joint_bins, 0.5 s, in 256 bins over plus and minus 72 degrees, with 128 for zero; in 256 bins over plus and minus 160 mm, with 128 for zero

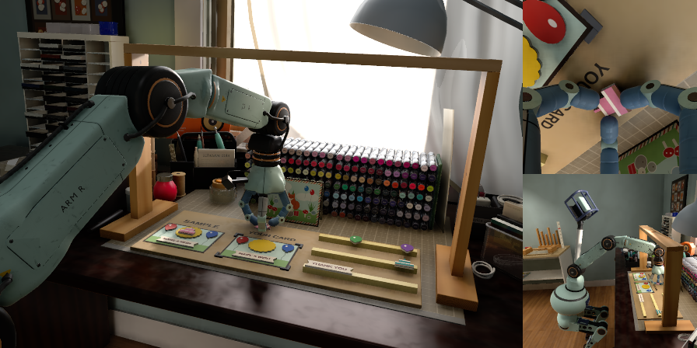R joints 15 34 58 3 74 -28, 615 -151 15, 0 -1 -100, 97 23 0, 24, tips 0 -20 132, 17 10 132, -18 9 133. Torso joints 23. Base. Camera -275 -432 408, 91 30 -28, 32 -95 4

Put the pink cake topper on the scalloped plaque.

131 120 139 129 127 71 16 128 128 128 128 128 128 128 128 128 128 128 128 128
